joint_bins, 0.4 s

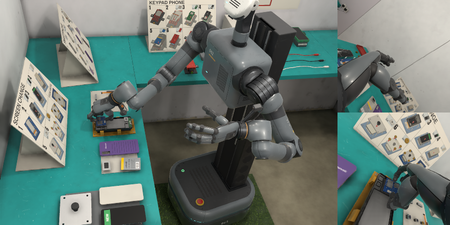R joints 31 13 -35 92 -10 -94 56, 625 -120 38, 1 -15 -99, 94 -34 6, 20, tips 17 21 108, 26 71 109, 6 44 65, -13 42 58. L joints -28 25 49 139 -82 44 -123, 393 318 380, 60 -79 10, -80 -60 -1, 96, tips 17 13 122, 29 -106 123, 6 -107 125, -18 -107 121. Torso joints 594. Base. Camera 854 1019 1164, -33 -66 -68, -92 39 7

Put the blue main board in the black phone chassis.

125 127 130 129 126 130 135 14 128 128 128 128 128 128 128 128 128 128 128 128 128 128 128 128 128 128 128 255 128 128 128 128 128 128 128 128 128 128 128 128 128 128 128 128
